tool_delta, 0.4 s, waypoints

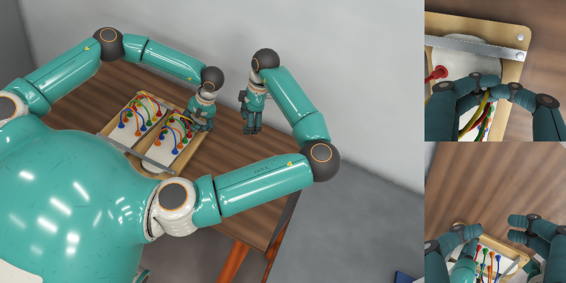R 230 818 765, 1 100 -2, 15 -2 -99, 32, tips 0 -25 129, 12 24 131, -12 24 131. L 84 932 828, -10 99 5, 93 11 -35, 0, tips 0 2 125, 12 -2 128, -12 -2 128. Base. Camera 1752, 12 76 64, 99 -15 0

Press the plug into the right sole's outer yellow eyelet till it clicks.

R499499501500500500501t500499500i500500500m500500500 L499494490490500500522t500522505i500483502m500483502 B500500500
